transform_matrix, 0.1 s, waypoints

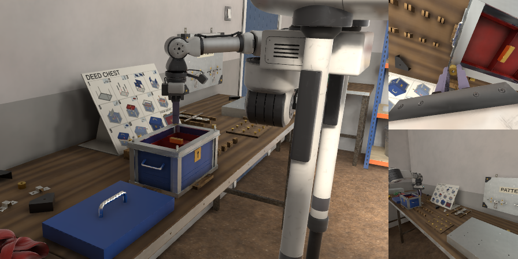R 579 -108 142, 0 -1 -100, -53 84 -1, 18. Base. Camera -33 864 445, 47 -84 -28, -87 -49 2
matrix: -0.845 -0.535 0.004 0.579 -0.535 0.845 -0.006 -0.108 0.000 -0.007 -1.000 0.142; gripper: 0.018
base: 0.000 0.000 0.000

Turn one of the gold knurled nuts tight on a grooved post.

matrix: -0.941 0.337 0.009 0.580 0.337 0.941 -0.003 -0.108 -0.010 0.000 -1.000 0.142; gripper: 0.000
